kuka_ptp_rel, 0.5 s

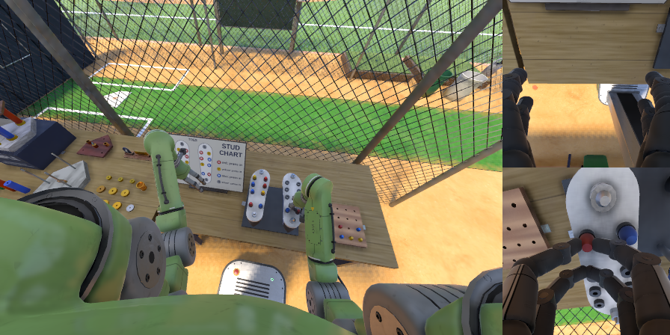R joints -9 -17 25 107 125 137 55, 414 -152 196, 14 -2 -99, 15 99 0, 8, tips 19 -10 145, 18 13 144, -18 4 145, -18 -4 145. L joints 26 -31 78 69 68 -157 132, 395 351 286, 0 0 -100, 0 -100 0, 126, tips 18 74 147, 18 -74 147, -18 -74 147, -18 74 147. Torso joints 822. Base. Camera 100 13 918, 56 10 -82, 18 -98 0

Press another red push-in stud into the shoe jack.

R: PTP_REL {A1 0.08, A2 0.99, A3 -2.90, A4 -0.69, A5 3.10, A6 -4.45, A7 3.07}
R: GRIP(0.0)
R: SET_thumb({thumb_x 0.2, thumb_y 0.0, thumb_z 1.2})
R: SET_index({index_x 1.0, index_y -0.2, index_z 2.4})
R: SET_middle({middle_x 0.0, middle_y -0.1, middle_z 1.0})
L: PTP_REL {A1 -0.20, A2 0.25, A3 0.12, A4 -0.41, A5 0.00, A6 -0.07, A7 0.23}
